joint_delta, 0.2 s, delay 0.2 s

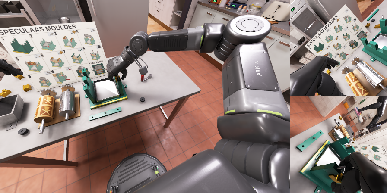R joints 120 39 -113 100 115 -38 -44, 537 -74 905, 32 -1 -95, 3 100 0, 22, tips 15 21 124, 15 72 125, 7 44 71, -10 40 61, -21 40 57. L joints 121 64 -90 110 84 -76 38, 511 270 1015, 0 0 -100, -98 19 0, 96, tips 15 12 123, 21 -106 124, 4 -106 125, -13 -107 122, -28 -104 102. Torso joints 191. Base. Camera 141 -32 1266, 53 -29 -80, -40 -91 6

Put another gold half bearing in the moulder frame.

R522503530489522455500501t500501500i500499500m500500503r500499504l500500502 B500500500
